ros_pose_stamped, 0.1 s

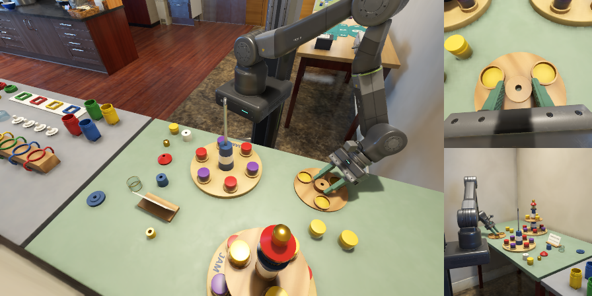R 283 474 31, 58 -37 -73, -54 -84 0, 46. Base. Camera 799 498 626, -51 -48 -72, -66 75 -3
pose: {position: {x: 0.2831, y: 0.4741, z: 0.0306}, orientation: {x: 0.893, y: -0.260, z: 0.353, w: 0.104}}
gripper: {position: 0.0464}
base: {forward: 0.0000, left: 0.0000, turn_left: 0.000}

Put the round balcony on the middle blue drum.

pose: {position: {x: 0.2824, y: 0.4738, z: 0.0400}, orientation: {x: 0.893, y: -0.261, z: 0.353, w: 0.104}}
gripper: {position: 0.0337}
